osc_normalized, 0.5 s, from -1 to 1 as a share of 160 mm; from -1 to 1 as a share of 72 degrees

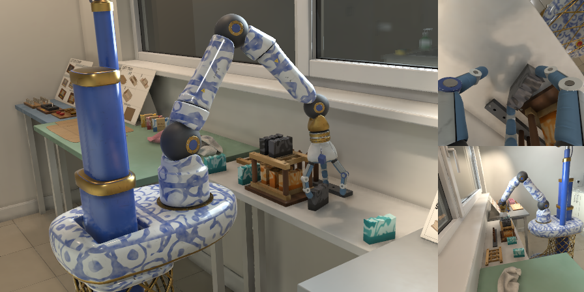R 455 -157 61, 3 -13 -99, -26 96 -13, 92, tips 0 -53 147, 48 27 147, -47 27 147. Base. Camera -615 -1195 627, 53 80 -27, 82 -57 -5

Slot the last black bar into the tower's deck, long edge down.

[0.000, -0.001, -0.017, 0.000, 0.000, 0.000, 0.24, 0.000, 0.060, -0.008, -0.084, -0.046, -0.008, 0.080, -0.045, -0.010, 0.000, 0.000, 0.000]
